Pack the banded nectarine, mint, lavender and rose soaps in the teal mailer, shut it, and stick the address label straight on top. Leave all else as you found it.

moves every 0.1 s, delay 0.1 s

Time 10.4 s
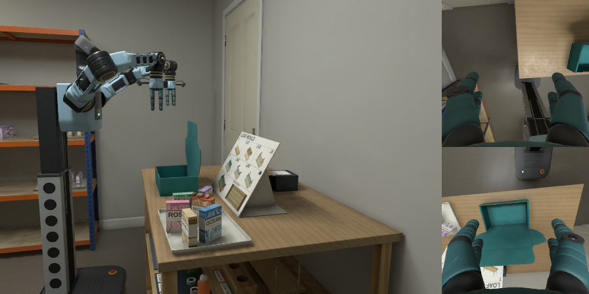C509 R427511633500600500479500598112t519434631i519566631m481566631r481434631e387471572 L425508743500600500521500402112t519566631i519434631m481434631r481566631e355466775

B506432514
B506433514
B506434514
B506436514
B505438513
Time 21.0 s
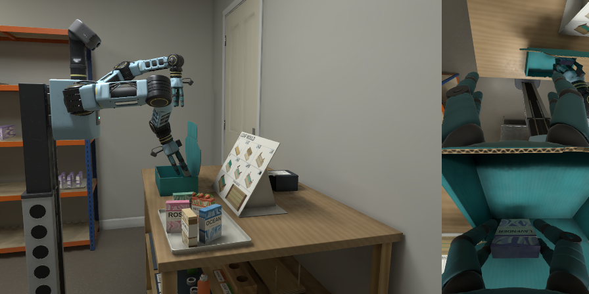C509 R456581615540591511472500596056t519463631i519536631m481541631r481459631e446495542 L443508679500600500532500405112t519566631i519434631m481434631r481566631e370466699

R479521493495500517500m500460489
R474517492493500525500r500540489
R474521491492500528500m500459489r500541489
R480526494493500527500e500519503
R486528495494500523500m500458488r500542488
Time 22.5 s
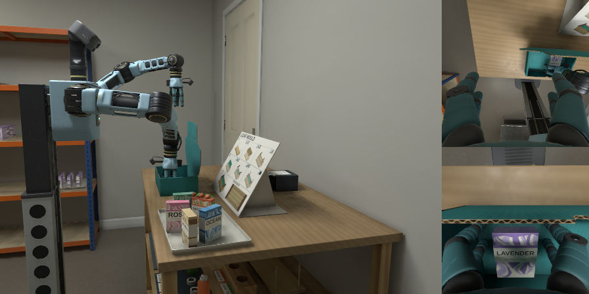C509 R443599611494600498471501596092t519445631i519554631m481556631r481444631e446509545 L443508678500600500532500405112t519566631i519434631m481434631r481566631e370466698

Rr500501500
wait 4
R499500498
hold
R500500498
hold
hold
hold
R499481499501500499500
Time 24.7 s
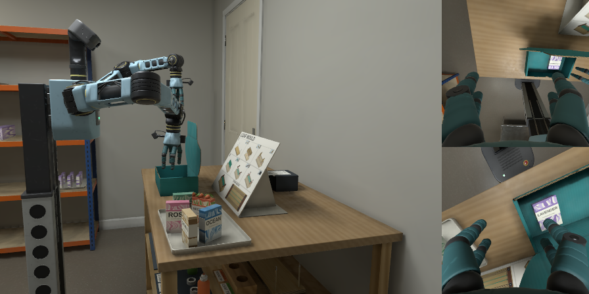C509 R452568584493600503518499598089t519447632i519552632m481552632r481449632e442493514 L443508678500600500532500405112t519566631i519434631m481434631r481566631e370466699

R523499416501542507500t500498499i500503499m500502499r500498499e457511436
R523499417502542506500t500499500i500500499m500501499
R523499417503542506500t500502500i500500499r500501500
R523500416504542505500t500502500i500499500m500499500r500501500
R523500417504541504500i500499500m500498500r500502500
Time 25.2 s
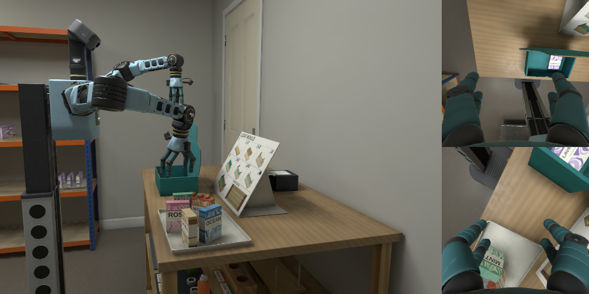C509 R463568549488598514573499569089t519448631i519553631m481553631r481448631e423498485 L443508678500600500532500405112t519566631i519434631m481434631r481566631e370466699

R520500426504537503500m500499500r500501500
R516499438503532502500
R511499457502522501500r500499500
R506499474501514501500
R502500488
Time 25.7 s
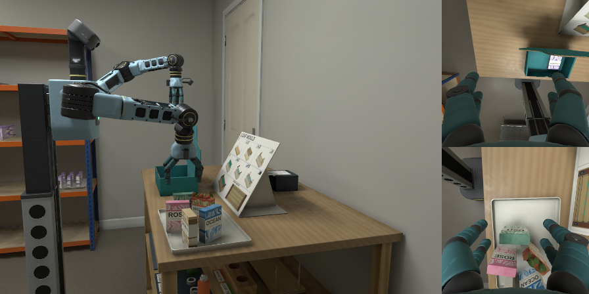C509 R471568522493597525596499527088t519448631i519552631m481552631r481449631e406504475 L443508678500600500532500405112t519566631i519434631m481434631r481566631e370466698

hold
hold
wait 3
R499499501
R499499502
hold
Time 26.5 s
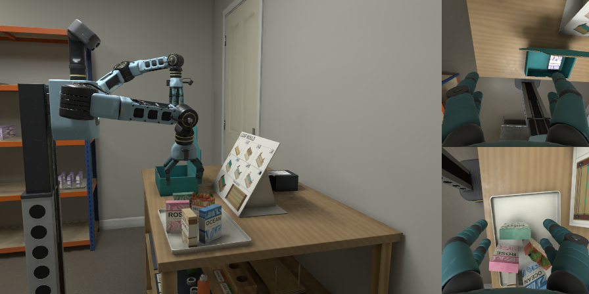C509 R471568520494597525597500524088t519448631i519552631m481552631r481448631e405504474 L443508678500600500532500405112t519566631i519434631m481434631r481566631e370466698

hold
R498499501
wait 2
R498511501
R498524501499499499500
R497532501
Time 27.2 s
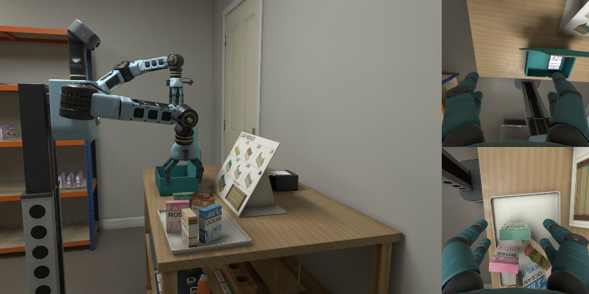C509 R471569520494597525597500524088t519448631i519552631m481552631r481448631e406504474 L443508678500600500532500405112t519566631i519434631m481434631r481566631e370466698

R498532500
R498526500500500500500
R498519500
R499510500
hold
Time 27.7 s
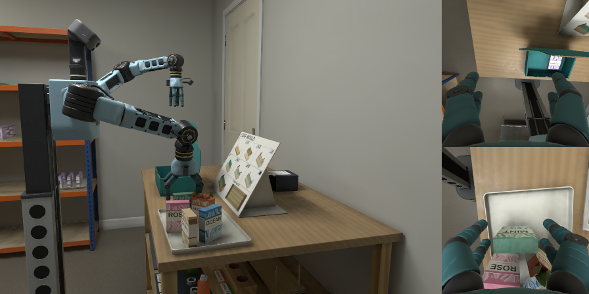C509 R471581520494597525597500525088t519448631i519552631m481552631r481448631e408505475 L443508678500600500532500405112t519566631i519434631m481434631r481566631e370466698

hold
Rt500507500i500494500m500494500r500506500
Rt500513500i500488500m500487500r500512500
Rt500513500i500488500r500512500
Rt500506500i500489500m500490500r500511500
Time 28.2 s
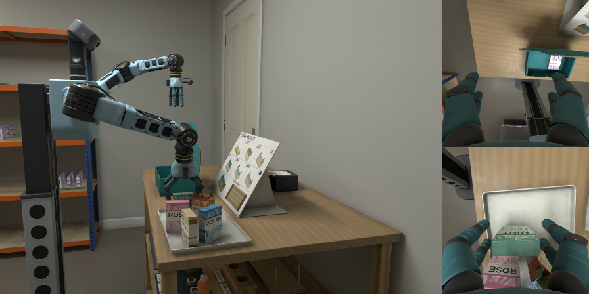C509 R471583520494597525597500524077t519454631i519548631m481547631r481453631e408505476 L443508678500600500532500405112t519566631i519434631m481434631r481566631e370466698

Rt500504500i500495500m500501500r500501500
Rt500501500i500499500m500498500r500502500
Rt500506500i500493500m500490500r500510500
Rt500512499i500483498m500479498r500520498
Rt500517497i500474495m500470495r500529495
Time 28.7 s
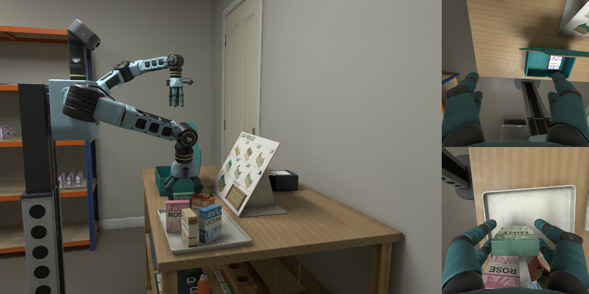C509 R471583520494597525597500525056t519464631i519536631m481542631r481458631e408505476 L443508678500600500532500405112t519566631i519434631m481434631r481566631e370466698

Rt500497500i500503500m500494500r500506500
Rt500491501m500494500r500506500
R498499501m500493500r500507500
Rm500491500r500509500
Rm500490499r500510499
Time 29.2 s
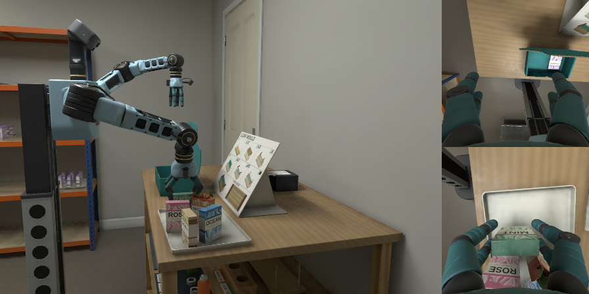C509 R471583520494597525597500525054t519464631i519534631m481542631r481458631e408505476 L443508678500600500532500405112t519566631i519434631m481434631r481566631e370466698

Rm500489499r500511499
Rm500488499r500512499
Rm500487499r500513499
Rm500486499r500514499
Rm500485499r500515499
Rr500516499
R499497501m500484499r500517499
R499484501m500483499r500518499
R500468501500499500500m500482498r500519498
R500451500m500480498r500520498
R498440501
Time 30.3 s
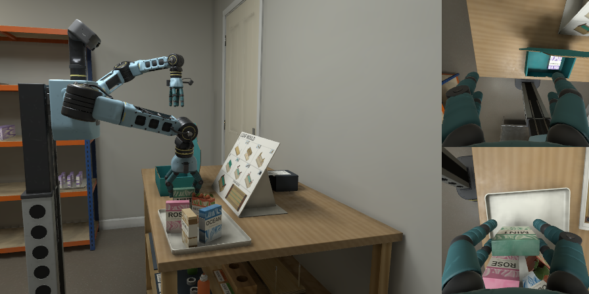C509 R471576520494597525597500525056t519464631i519536631m481542631r481459631e407505475 L443508678500600500532500405112t519566631i519434631m481434631r481566631e370466698

R497435505500498500500m500479498r500521498
R496436513499496500500m500478497r500522497
R492455534497487499500m500477497r500523497
R487476556495479498500m500476497r500524497e528486515
R482494573493472497500m500475497e537482522
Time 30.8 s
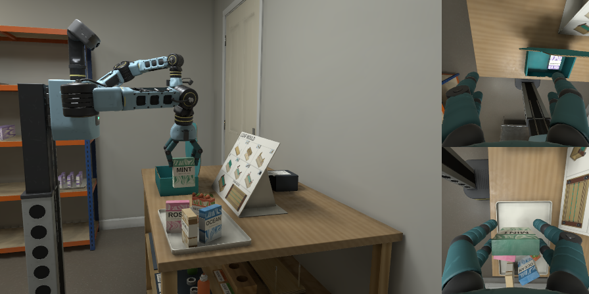C509 R470552526493597522594499534056t519464631i519536631m481542631r481459631e407503475 L443507678500600500532500405112t519566631i519434631m481434631r481566631e370466698

R480502579493470496500m500474496r500525496e544479529
R479505579493470496500m500473496r500526496e547477537
R479506579494470495500m500472496r500527496
R479506579495470494500
R478506579496469494500m500471495r500528495
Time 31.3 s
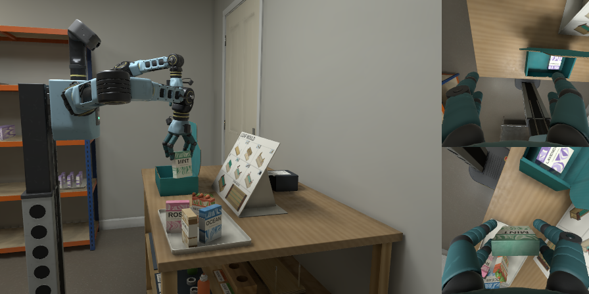C509 R462553560492599507570501571056t519464631i519536631m481541631r481459631e425494488 L443508678500600500532500405112t519566631i519434631m481434631r481566631e370466698

R478507580497469494500m500470495r500529495
R479507580497469493500m500469494r500530494e535487572
R479507580498469492500m500468494r500531494e528489576
R478507579498469492500e521494578
R478507579499470492500m500467493r500532493e513498577
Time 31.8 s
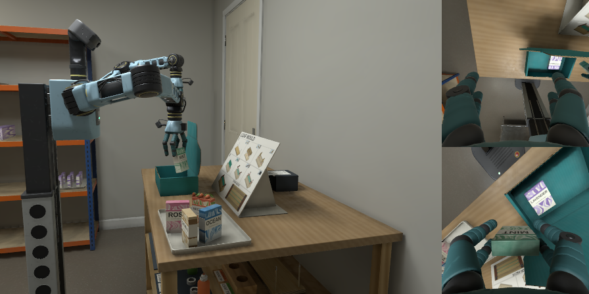C509 R453557594501600499530501595056t519464631i519536631m481541631r481459631e442487517 L443508678500600500532500405112t519566631i519434631m481434631r481566631e370466698

R478507578500470492500m500466493r500533493e505500577
R479506576501470492500
R480506572502472492500m500465492r500534492
R483505560502476493500m500464492r500535492
R487504547503481494500m500463491r500536491
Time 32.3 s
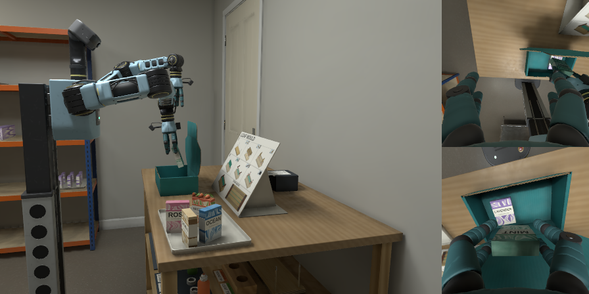C509 R444560628513599500487501599056t519464631i519536631m481541631r481459631e444488550 L443508679500600500532500405112t519566631i519434631m481434631r481566631e370466699

R491502531503487496500
R495501518502492498500m500462490r500537490
Rm500461490r500538490
R499499502
R499499500m500460489r500539489
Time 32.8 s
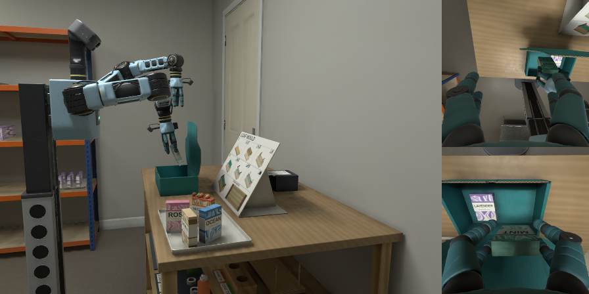C509 R441561639516599504471500596056t519464631i519536631m481541631r481459631e441490562 L443508678500600500532500405112t519566631i519434631m481434631r481566631e370466699

Rm500459489r500540489
Rm500459488
Rm500458488r500541488
R501502498
R506514500r500542488e500506503
R513530501m500457488e500514506
R518542503501501499500
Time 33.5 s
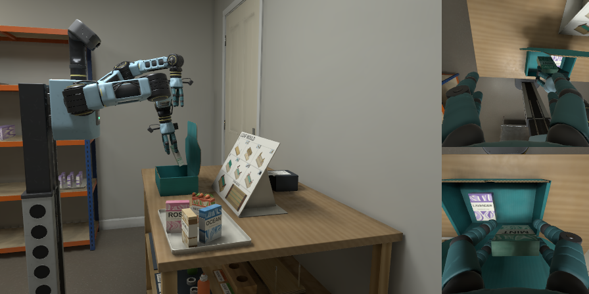C509 R442563639516599505471500596056t519464631i519536631m481541631r481459631e441491562 L443508679500600500532500405112t519566631i519434631m481434631r481566631e370466699

R520547503m500456487r500543487
R513545501
R504540498500501500500r500544487
R490531495499500503500
R479523493498500507500
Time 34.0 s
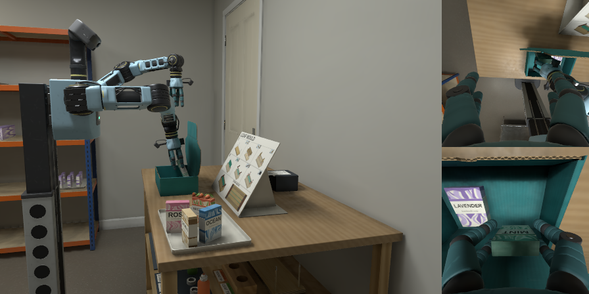C509 R449582641516599505472500596056t519464631i519536631m481541631r481459631e441501566 L443508679500600500532500405112t519566631i519434631m481434631r481566631e370466699

R473520491498500510500e499512502
R474524491497500513500e499516500
R480528493497500513500
R485529495497500512500
R490524496498500509500
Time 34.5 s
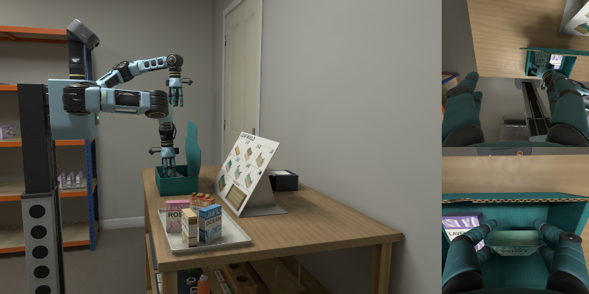C509 R439592638503600501472500596056t519464631i519536631m481541631r481459631e440508566 L442508679500600500532500405112t519566631i519434631m481434631r481566631e370466698

R493518497498500506500t500493500i500508500m500462491r500538491
R496510497t500481500i500519500m500473498r500528498
R497504498m500475499r500525499
Rm500477500r500523500
Rm500480500r500520500
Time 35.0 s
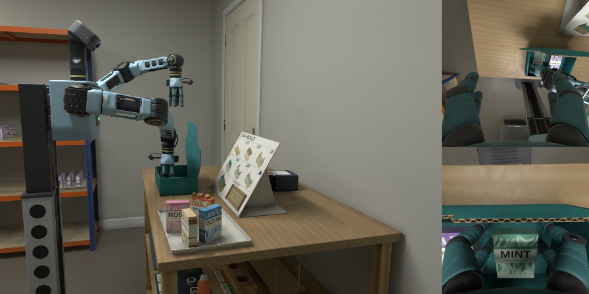C509 R436599637494600498472500596084t519449631i519549631m481541632r481459632e439514567 L442508679500600500532500405112t519566631i519434631m481434631r481566631e370466698

Rt500499500m500482500r500518500
Rm500485500r500515500
Rm500487500r500512500
Rm500490500r500510500
Rm500493500r500507500
Rm500495500r500505500
Rm500498500r500502500
Rm500501500r500499500
Rm500502500r500497500
Rm500504499r500495499
Rm500506499r500493499
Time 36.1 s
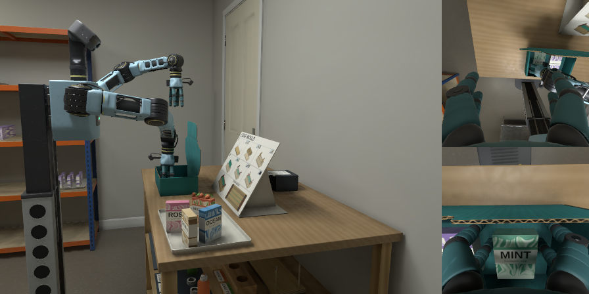C509 R436600637494600498472500596094t519445631i519555631m481544633r481456633e439514567 L443508679500600500532500405112t519566631i519434631m481434631r481566631e370466698

Rm500509498r500491498
Rm500509498r500492498
R500499498
R500499497
Rm500502500
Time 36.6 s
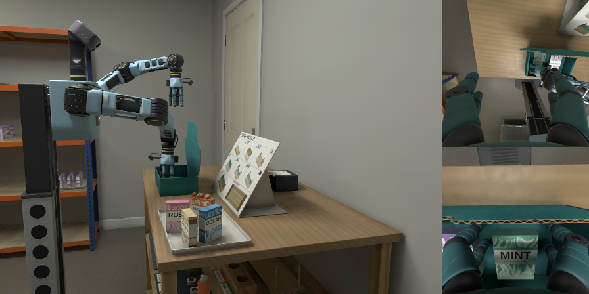C509 R436600637494600498472500596094t519445631i519555631m481553631r481447631e439514567 L443508679500600500532500405112t519566631i519434631m481434631r481566631e370466698

Rr500499500
hold
hold
R499482499501500499500
R499463499501500498500
R500444499501500497500e507467490
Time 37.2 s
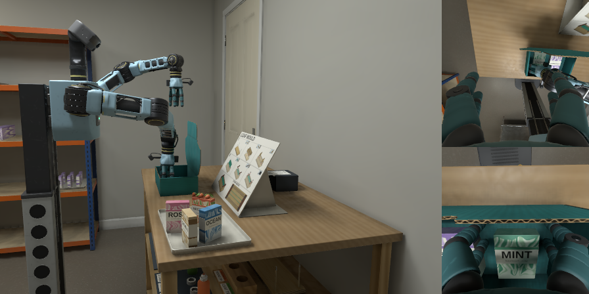C509 R436598637494600498472500596094t519445631i519555631m481555631r481445631e439513567 L443508679500600500532500405112t519566631i519434631m481434631r481566631e370466698

R499437496501499497500e506462489 Le502499500
R502438484500496498500e508462479
R506446468500492499500t500501500m500499500r500501500
R512464447499486501500
R516482430499481503500i500498500m500498500r500502500
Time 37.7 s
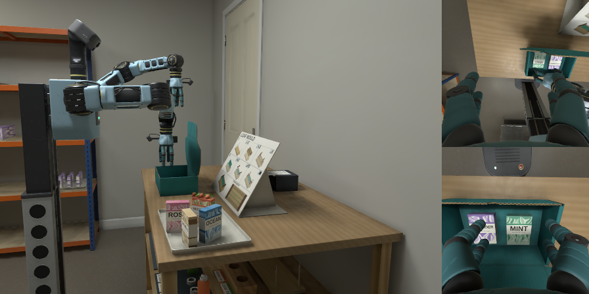C509 R437573632498600500468499595093t519445631i519555631m481555631r481445631e443498558 L442508679500600500532500405112t519566631i519434631m481434631r481566631e370466699

R518494420498478504500i500499500m500499500r500501500e506493429
R518499417497477504500
R517499417496477504500
R516500417496477504500t500501500
R517500417496478503500e481501434
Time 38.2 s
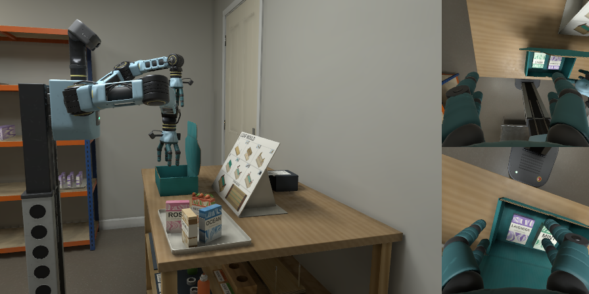C509 R445569600495600497441499580092t519446631i519554631m481554631r481446631e445494527 L443508678500600500532500405112t519566631i519434631m481434631r481566631e370466699

R518500418496478503500t500501500i500498500m500498500r500502500e476500439
R518499418495477503500i500499500m500499500r500501500
R517500418495477503500t500501500i500498500m500498500r500502500
R517500417495477502500i500500501m500499500r500500501
R517500417495477502500i500499500r500501500
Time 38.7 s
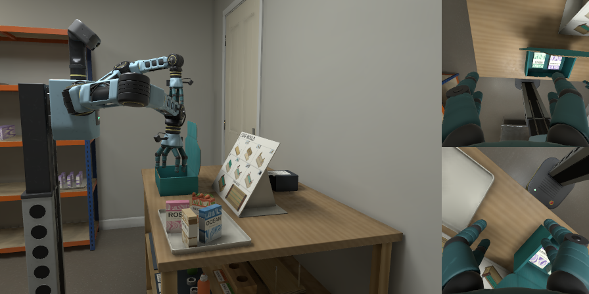C509 R453568564493599491417499556090t519447631i519553631m481553631r481447631e434495499 L443508678500600500532500405112t519566631i519434631m481434631r481566631e370466699

R517500417494477502500
R517500418494477502500t500501500m500498500r500501500
R517499418494477501500m500499500
R517499418494477501500
R516499418494477500500
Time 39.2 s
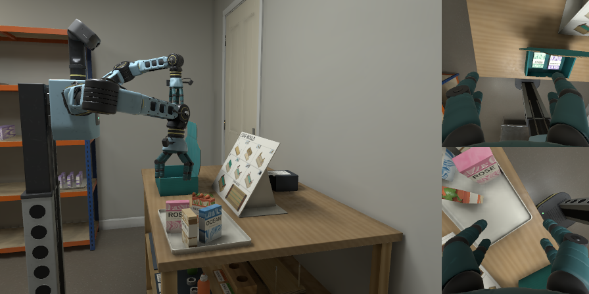C509 R462568529495598483403499524088t519448631i519552631m481552631r481448631e416501480 L443508678500600500532500405112t519566631i519434631m481434631r481566631e370466699

R515500419494478500500
R513500428495480500500
R511500440496484500500
R507499459496489500500
R504499475497493499500
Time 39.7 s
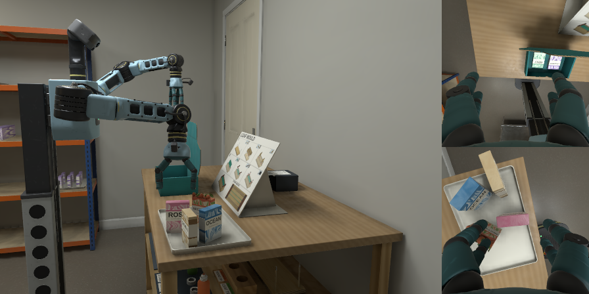C509 R469568496501597476400499493087t519448631i519552631m481552631r481448631e402505473 L443508678500600500532500405112t519566631i519434631m481434631r481566631e370466699

R501499488
hold
hold
hold
hold
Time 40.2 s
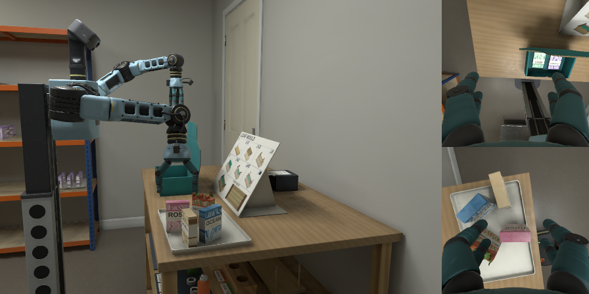C509 R471568489503597474401500487087t519448631i519552631m481552631r481448631e399505472 L443508678500600500532500405112t519566631i519434631m481434631r481566631e370466699

R499500501
R499502501
R499512503
R498523505
R498531505
R498531503
R499526501
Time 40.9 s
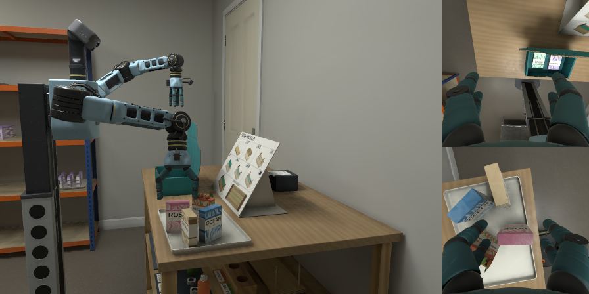C509 R470575490503596474401499487087t519448631i519552631m481552631r481448631e401505473 L443508678500600500532500405112t519566631i519434631m481434631r481566631e370466699

R499519500
R498510500
hold
R499500501
R499499501t500506500i500494500m500494500r500506500
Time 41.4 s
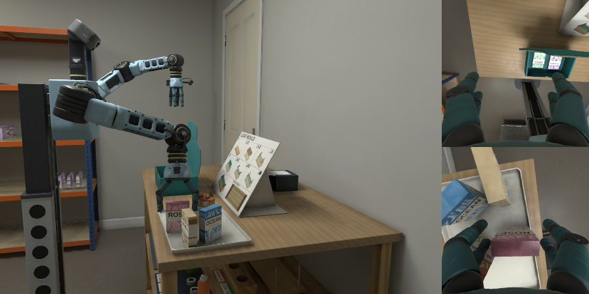C509 R470583491503597474401500487087t519448631i519552631m481552631r481448631e403505473 L443508678500600500532500405112t519566631i519434631m481434631r481566631e370466699

Rt500512500i500488500m500487500r500512500
Rt500512500i500488500
Rt500506500i500489500m500489500r500511500
Rt500505500i500492500m500491500r500508500
Rt500512499i500481498m500478498r500521498
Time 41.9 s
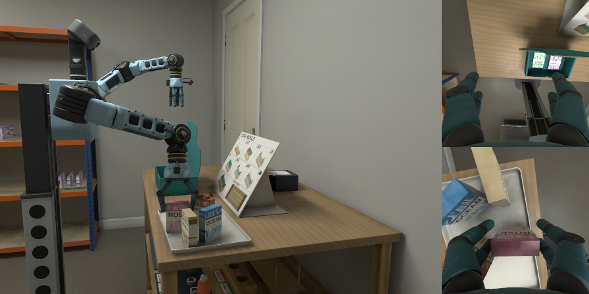C509 R470583491503597474401500487064t519460631i519540631m481542631r481457631e403505473 L443508678500600500532500405112t519566631i519434631m481434631r481566631e370466699

Rt500521497i500470493m500465493r500535493
Rt500517497i500474494m500467493r500534493
Rt500493501i500512501m500496500r500507500
Rm500495500r500507500
Rm500494500r500509500
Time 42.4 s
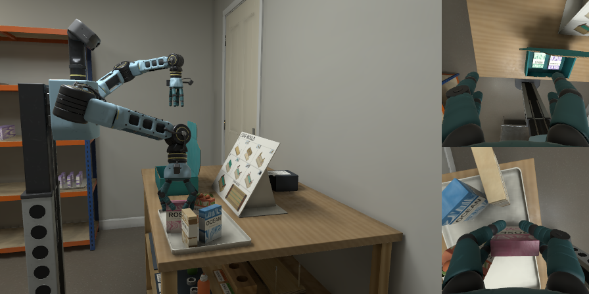C509 R471583491503597474401500487022t519477629i519515627m481540631r481458631e403505473 L443508678500600500532500405112t519566631i519434631m481434631r481566631e370466699

Ri500510501m500492499r500510499
Rm500491499r500511499
Rm500490499r500512499
Rm500488499r500513499
Rm500487499r500513499
R498499502m500486499r500514499
Rm500485499r500515498
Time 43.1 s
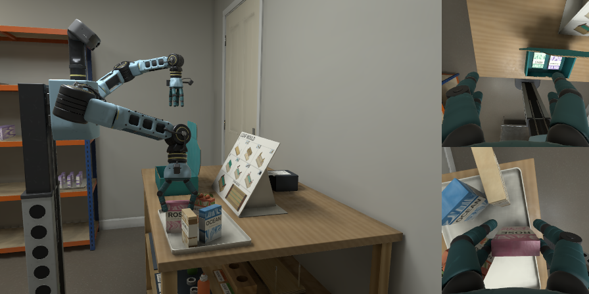C509 R471583491503597474401500487056t519464631i519536631m481542631r481459631e403505473 L443508678500600500532500405112t519566631i519434631m481434631r481566631e370466699

Rm500484499r500516498
Rm500483499r500517498
R499498501m500482499r500518498
Rm500481498r500519498
Rm500480498
R499490500m500479498r500520498
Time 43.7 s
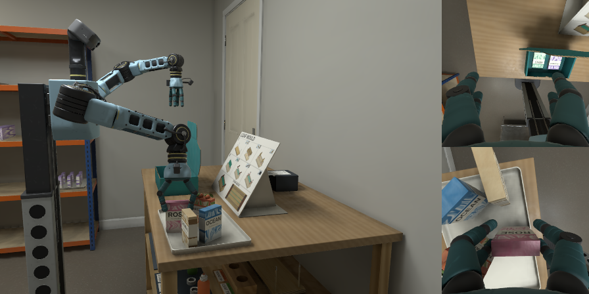C509 R470583491503597474401500487056t519464631i519536631m481542631r481459631e403505473 L443508678500600500532500405112t519566631i519434631m481434631r481566631e370466699

R499475499m500478498r500521498
R499458499501501500500m500477497r500522497
R499444500m500477497r500523497
R498436503m500476497r500524497
R498433508500502500500m500475496r500525496
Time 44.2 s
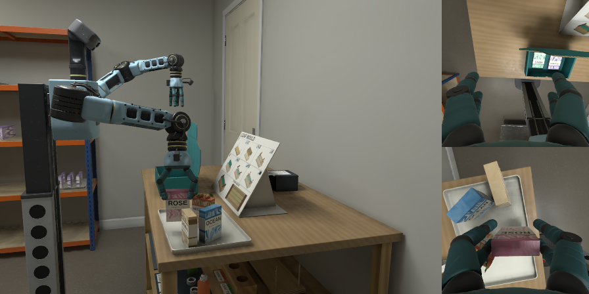C509 R471571491503597475401500488056t519464631i519536631m481541631r481459631e400505472 L443508678500600500532500405112t519566631i519434631m481434631r481566631e370466699

R495445524502508500500m500474496r500526496
R492467547504516500500m500473496
R488487566507522500500m500472496r500527496
R487500577508525500500m500472495r500528495
R485505580509527500500m500471495r500529495
